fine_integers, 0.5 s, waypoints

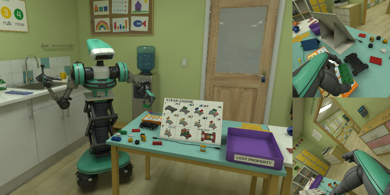R 327 -402 388, 56 82 -9, 82 -57 1, 96, tips 15 -12 123, 21 106 124, 4 106 125, -13 107 122, -28 104 102. L 459 296 153, 17 -38 -91, -91 -41 0, 37, tips 19 -11 125, 20 -83 126, 6 -45 63, -10 -43 56, -22 -42 51. Base. Camera 2114 -484 655, -88 41 -23, 42 91 1
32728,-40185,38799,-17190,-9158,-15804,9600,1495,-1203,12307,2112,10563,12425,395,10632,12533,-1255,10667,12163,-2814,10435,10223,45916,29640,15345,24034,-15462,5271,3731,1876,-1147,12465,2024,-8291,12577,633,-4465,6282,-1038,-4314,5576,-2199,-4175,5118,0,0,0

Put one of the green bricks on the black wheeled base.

32614,-40189,38833,-17183,-9160,-15817,9600,1492,-1200,12307,2112,10562,12425,393,10631,12533,-1256,10666,12164,-2815,10434,10224,45828,29639,15401,24033,-15467,5289,2241,2174,-5434,11266,2008,-3935,11164,634,-4467,6274,-1060,-4348,5551,-2140,-4106,5135,7290,-6713,-102
